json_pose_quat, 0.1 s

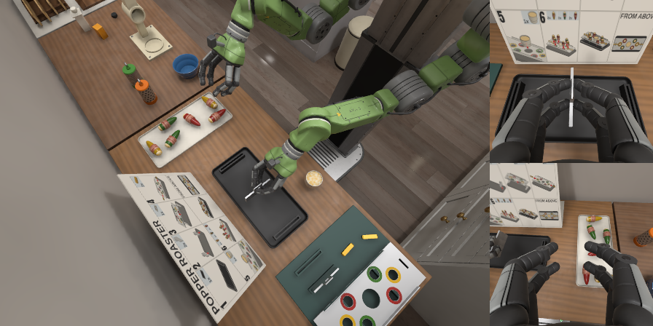R 592 -210 1117, 67 6 -74, 9 -100 0, 40, tips 18 -27 146, 18 28 147, -18 28 147, -18 -28 146. L 656 86 973, 71 0 -71, 0 -100 0, 0, tips 18 9 146, 18 -7 146, -18 -8 146, -18 8 146. Base. Camera 802 230 1674, -21 -31 -93, -78 62 -3
{"right": {"position": [0.592, -0.210, 1.117], "rotation": [0.016, -0.932, -0.040, -0.359], "gripper": 0.040, "thumb": [0.018, -0.027, 0.146], "index": [0.018, 0.028, 0.147], "middle": [-0.018, 0.028, 0.147], "ring": [-0.018, -0.028, 0.146]}, "left": {"position": [0.656, 0.086, 0.973], "rotation": [0.001, -0.923, -0.001, -0.384], "gripper": 0.000, "thumb": [0.018, 0.009, 0.146], "index": [0.018, -0.007, 0.146], "middle": [-0.018, -0.008, 0.146], "ring": [-0.018, 0.008, 0.146]}, "base": [0.000, 0.000, 0.000]}

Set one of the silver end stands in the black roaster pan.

{"right": {"rotation": [0.017, -0.932, -0.040, -0.360], "thumb": [0.018, -0.028, 0.146], "ring": [-0.018, -0.028, 0.147]}, "left": {"position": [0.654, 0.034, 0.973], "rotation": [-0.001, -0.923, 0.000, -0.384], "thumb": [0.018, -0.003, 0.140], "index": [0.018, 0.011, 0.136], "middle": [-0.018, 0.011, 0.136], "ring": [-0.018, -0.011, 0.136]}}
